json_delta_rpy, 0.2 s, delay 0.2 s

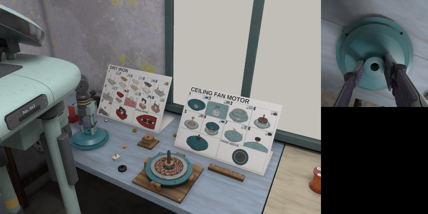R 553 77 843, 0 0 -100, 15 -99 0, 40. Base. Camera -411 -629 1569, 84 28 -47, 31 -95 -2

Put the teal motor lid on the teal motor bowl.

{"arm": {"position": {"x": -5.0, "y": -17.8, "z": 32.9}, "rotation": {"roll": 0.0, "pitch": 0.0, "yaw": -1.0}, "grip": 0.01}}
